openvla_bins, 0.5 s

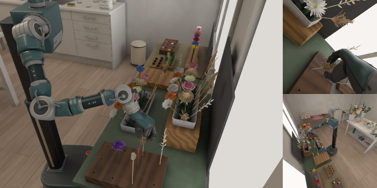R 11 190 955, -10 91 41, 96 19 -20, 29, tips 16 24 124, 24 68 125, 6 69 125, -9 40 59, -20 39 55. Base. Camera 893, 3 -81 -59

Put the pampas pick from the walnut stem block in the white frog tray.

127 109 118 123 129 126 38 128 128 128 128 128 128 128 128 128 128 128 128 128 128 128 128 128 128
